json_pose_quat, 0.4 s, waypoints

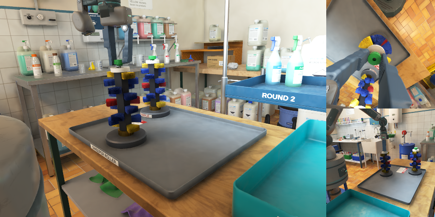R 574 117 264, -1 0 -100, -12 99 0, 30. Camera 15 -298 303, 87 41 -28, 41 -91 -4
{"arm": {"position": [0.574, 0.117, 0.264], "rotation": [0.005, 0.060, -0.998, -0.002], "gripper": 0.030}}

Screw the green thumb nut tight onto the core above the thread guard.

{"arm": {"position": [0.587, 0.113, 0.261], "rotation": [-0.002, -0.366, -0.931, -0.013], "gripper": 0.000}}
